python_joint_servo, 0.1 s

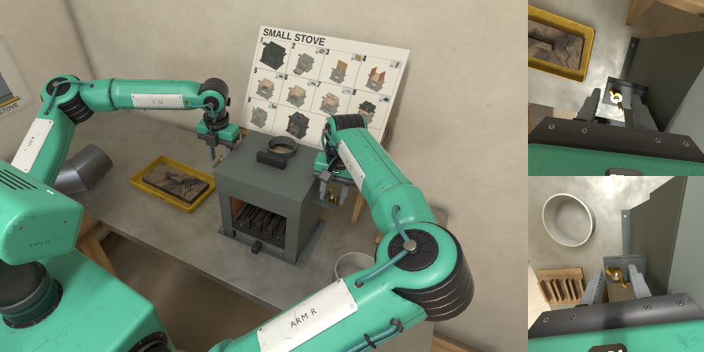R joints 129 36 -125 87 -59 83 27, 640 -257 964, 0 0 -100, -20 98 0, 40. L joints 116 25 -102 88 -67 90 -110, 611 87 965, 0 0 -100, 16 -99 0, 49. Torso joints 450. Camera 38 -425 1581, 63 40 -67, 53 -85 -1
right.servo_j([2.248, 0.635, -2.189, 1.513, -1.029, 1.445, 0.477])
right.gripper.move(0.040)
left.servo_j([2.018, 0.432, -1.785, 1.529, -1.172, 1.572, -1.928])
left.gripper.move(0.049)
torso.move(0.450)

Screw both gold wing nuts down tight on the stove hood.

right.servo_j([2.249, 0.633, -2.192, 1.511, -1.027, 1.444, 0.492])
right.gripper.move(0.052)
left.servo_j([2.017, 0.429, -1.784, 1.525, -1.172, 1.576, -1.941])
left.gripper.move(0.052)
